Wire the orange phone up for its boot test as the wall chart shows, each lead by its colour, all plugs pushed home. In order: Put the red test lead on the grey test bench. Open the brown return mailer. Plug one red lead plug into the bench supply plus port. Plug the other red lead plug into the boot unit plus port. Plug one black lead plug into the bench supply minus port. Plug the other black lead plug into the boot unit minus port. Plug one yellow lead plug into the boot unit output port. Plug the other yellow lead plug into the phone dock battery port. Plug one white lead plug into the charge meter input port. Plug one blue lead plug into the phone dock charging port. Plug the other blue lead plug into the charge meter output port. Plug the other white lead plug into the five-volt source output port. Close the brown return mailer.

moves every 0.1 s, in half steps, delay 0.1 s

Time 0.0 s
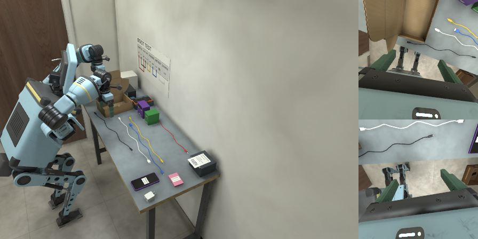C535 R408700534500600501568501426110e365672476 L373698624500600499567499426110e314680656

hold
R500496500 L500496500
R500490500e510498495 L500488500e498490498
R498480498e517492489 L498478498e496478496
R498470498e517482489 L498470498e494468496
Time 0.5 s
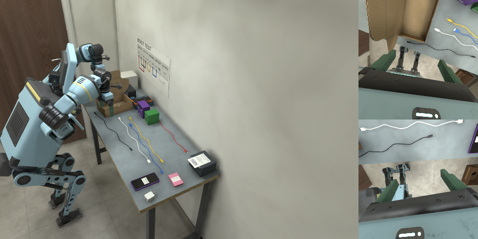C535 R408697533500600501568501426110e367672475 L373696623500600499567499426110e314678655

R498460500e514472493 L500462500e494462492
R500454500e510466497 L500454500e495458488
R500450500e508464498 L500450500e495456486
R500452500e506464498 L500452500e495456486
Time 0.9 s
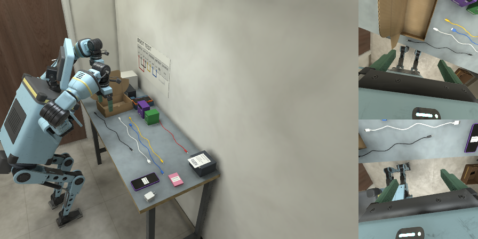C535 R408689533500600501568501426110e369666474 L373687623500600499567499426110e313671653

R500458500502500498500e504464498 L500456500502500498500e495458490
R500460500e502464498 L500460500e496460492
R500462500500500500500e504464498 L500462498500500500500e496462492
R500460500e504462500 L500460500e496460492
